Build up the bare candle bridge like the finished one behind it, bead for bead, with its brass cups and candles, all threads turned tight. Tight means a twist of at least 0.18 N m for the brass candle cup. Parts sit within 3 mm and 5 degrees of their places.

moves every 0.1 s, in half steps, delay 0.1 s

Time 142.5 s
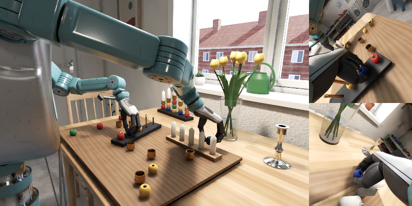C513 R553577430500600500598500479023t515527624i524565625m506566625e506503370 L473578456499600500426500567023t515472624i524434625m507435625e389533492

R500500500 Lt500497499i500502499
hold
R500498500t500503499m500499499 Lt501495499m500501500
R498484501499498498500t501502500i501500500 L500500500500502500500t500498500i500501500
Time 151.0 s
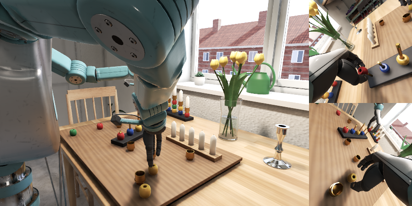C513 R499574390500600500521500598052t515513624i524580626m506581625e497489304 L498567491500600500407500537023t515472624i524435625m506434625e407519493

R499538498t500512500i500488500m500488500 L497514499
R500538500t500511500i500488500m500489500 L500520500
R500528500t501504499i500497499m500498499 L500526500
R500518500t502516496i499492498m500492497 L500530500500502500500
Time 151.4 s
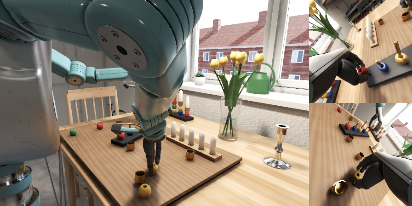C513 R499580390500600500521500598034t515522624i524571626m506571626e498492306 L498569491500600500407500537023t515472624i524435625m506434625e406520492

R500508500t500502500i500498500m500498500 L498532501
Rt500507498i499495499m500495499 L500530500
Rt502521493i498488496m500490496 L500524500
R502500499t503531487i498483494m499485493 L500516500
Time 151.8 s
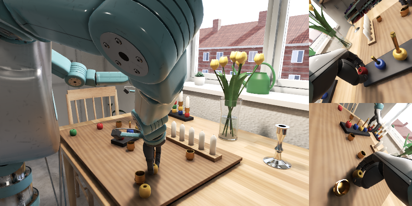C513 R499583390500600500521500598025t515527624i524567625m506567625e498493307 L498576491500600500408500538023t515472624i524434625m506433625e407522490

R500488500t503527490i498485496m499488495 L500508500
R500474500i498485496 Li499504499m501504498
R500468500t502523492i498486496m500488496
R502472499t502519494i498489497m501490497
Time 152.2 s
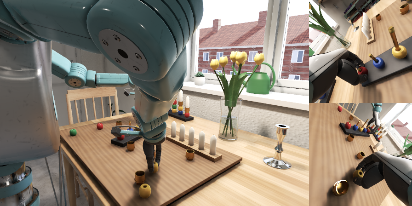C513 R499581390500600500521500598021t516530623i524565625m505565624e498492306 L498578491500600500407500538023t515472624i524435625m506434625e407522489

R500484500t501514496i499492498m501493498 Lt501491498i499505499m500505499
R500494500t500509498i499494499m501495499 Lt501490498
Rt500506499i499496499m500497499 Lt501489497
Rt500504499i499497499m500498499 Lt501490497m500505498
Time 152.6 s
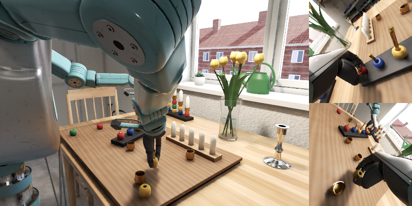C513 R499577389500600500521500598022t516529623i524565625m506566625e497490305 L498579491500600500407500538023t515472624i524435625m507434625e407522489

Rt500502499i499498499m500499499 Lt501492498m500504498
R499498510500504500500t500501500i499499500m501500500 Lt500496499i499502499m500502499
R497490530500512500500t500505499i499498499m501499499 L500500500500502500500t500500501i500501500m500500501
R493482558500522500500t500510498i499495499m500496499e526516543 Lt500501500i500499500m500499500
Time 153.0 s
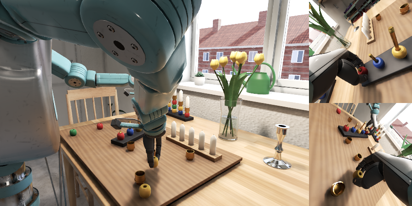C513 R499577390500600500521500598024t515527624i524565625m506566625e497490305 L498578491500600500408500538023t515472624i524435625m507433625e407522489

R491476581500530500500t501515496i499493498m500493498e535526565 L500500500500502500500t500501500i500498500m500498500
R490470595500534500500i499493498e539532582 L500488500t500502500i500497500m500498500
R490466598500538500500t501514496i499492498m500492498e536534597 L500468500t500503500i500497500m500497500
R489466601502540499500t501512497i499493498m500493498e532532609 L493444500500504500500t500509500i500492500m500492500
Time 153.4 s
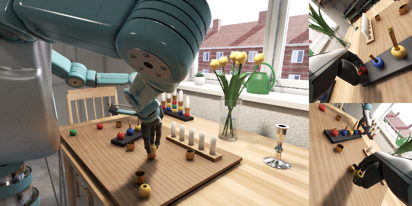C513 R497573403500600500537500593023t515528624i524565625m506566625e504495318 L498578491500600500408500539026t515473624i524433625m507431625e407522490

R490466602502540499500t501511497m500494498 L481426495500512500500t500512500i500489500m500489500
R490466602500538500500t501510498i499495499 L456426490500516500500i500490500
R490466602499538498500t501508498m500495498 L429442480498520501500e438502545
R489468601499540498500t500507499i499496499m500496499 L407466475498522501500e421510544
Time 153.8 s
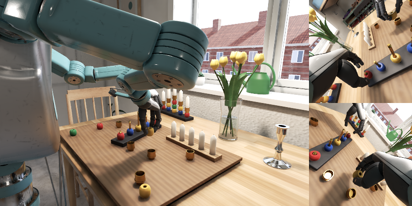C513 R495565427499600500565500576022t515528624i524565625m507566625e509502342 L494564490500600501411500545048t515484624i524422625m507421625e403520495

R487468602500540500500t500506499m500497499 L397488474498522501500
R490466602500538500500t500505499i499497499e474502629 L394504473498520501500
R490468602501538497500t500504499i499498499m500498499e464494625 L395514471498520501500
R490472602501538497500t500503500i500499500m500499500 L395522471499522503500
